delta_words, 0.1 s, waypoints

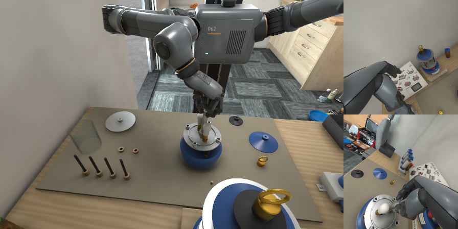R 99 336 398, -1 100 0, 93 1 -36, 7, tips 16 35 123, 25 59 124, 6 58 123, -14 42 57. L 322 61 317, 0 100 1, 8 -1 100, 96, tips 17 13 122, 29 -106 123, 6 -107 125, -18 -107 121. Base. Camera 562, -1 66 75, 100 2 0

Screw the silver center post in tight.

R right 2 down 2 cw 13 close 7t503516495i499492497m500494498r500500500 L down 1 near 1 tipaway 0 B500500501
